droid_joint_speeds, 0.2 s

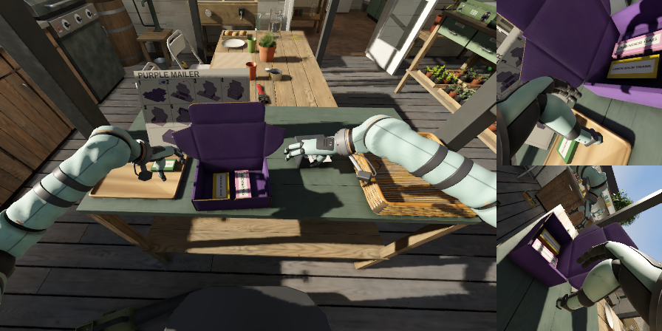R joints 44 64 -37 113 107 -54 -28, 478 -149 171, 29 21 -93, 14 95 26, 64, tips 13 1 104, 18 77 105, 4 78 105. L joints 31 55 -22 113 79 -83 37, 491 235 114, 0 0 -100, -87 50 0, 66, tips 13 0 105, 18 -78 106, 4 -78 105. Torso joints 257. Base. Head 0 45. Camera 131 0 578, 63 0 -78, 0 -100 0

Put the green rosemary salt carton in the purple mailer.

[0.00, 0.00, 0.00, 0.00, 0.00, 0.00, 0.00, 0.21, 0.000, 0.000, 0.000, 0.000, 0.000, 0.000, 0.000, 0.000, 0.000, 0.00, -0.08, 0.07, -0.36, -0.38, 0.03, 0.37, 0.19, 0.000, 0.000, 0.000, 0.000, 0.000, 0.000, 0.000, 0.000, 0.000, -0.002, 0.000, 0.000, 0.00, 0.00, 0.00]
